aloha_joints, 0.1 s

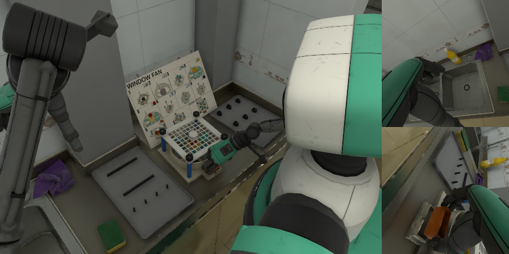R joints -36 56 0 111 76 -25 -80, 332 -320 838, 42 -17 -89, 39 92 1, 56, tips 15 11 124, 24 82 126, 6 82 125, -10 43 56, -22 42 51. L joints 95 44 -46 110 73 -115 53, 424 172 1387, 0 0 -100, -100 0 0, 96, tips 15 12 123, 21 -106 124, 4 -106 125, -13 -107 122, -28 -104 102. Torso joints 393. Base. Camera 59 356 1719, 35 -64 -69, -87 -49 1
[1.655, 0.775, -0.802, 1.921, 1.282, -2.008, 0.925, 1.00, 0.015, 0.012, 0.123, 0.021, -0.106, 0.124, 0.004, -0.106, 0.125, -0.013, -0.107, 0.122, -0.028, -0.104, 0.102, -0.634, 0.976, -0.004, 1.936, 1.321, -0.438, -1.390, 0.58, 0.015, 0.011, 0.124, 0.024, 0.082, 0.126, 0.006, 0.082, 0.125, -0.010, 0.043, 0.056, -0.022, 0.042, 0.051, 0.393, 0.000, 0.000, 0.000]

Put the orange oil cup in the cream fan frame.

[1.655, 0.774, -0.803, 1.919, 1.281, -2.008, 0.924, 1.00, 0.015, 0.012, 0.123, 0.021, -0.106, 0.124, 0.004, -0.106, 0.125, -0.013, -0.107, 0.122, -0.028, -0.104, 0.102, -0.622, 0.990, -0.014, 1.919, 1.382, -0.449, -1.440, 0.43, 0.016, 0.020, 0.124, 0.023, 0.077, 0.125, 0.006, 0.078, 0.125, -0.011, 0.043, 0.056, -0.022, 0.042, 0.051, 0.393, 0.000, 0.000, 0.000]
